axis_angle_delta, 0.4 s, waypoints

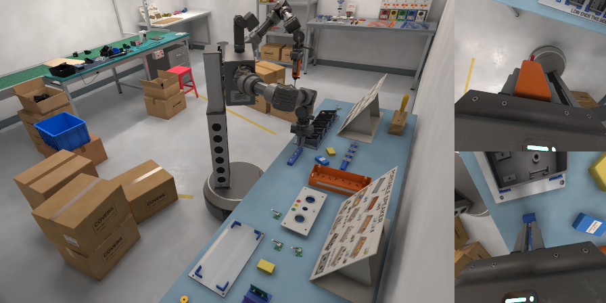R 364 -418 48, 0 0 -100, 85 -52 0, 8. L 419 121 278, 0 -1 -100, -52 -85 1, 42. Base. Camera 40 -1719 931, -5 82 -57, 100 2 -6

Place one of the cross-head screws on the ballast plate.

right position: 2.3 3.4 5.8; rotation: -0.81 0.41 -0.41 0.2; gripper: 0.0
left position: -0.1 0.0 0.1; rotation: -0.24 -0.97 0.06 0.1; gripper: 3.2
base: 0.0 0.0 0.0
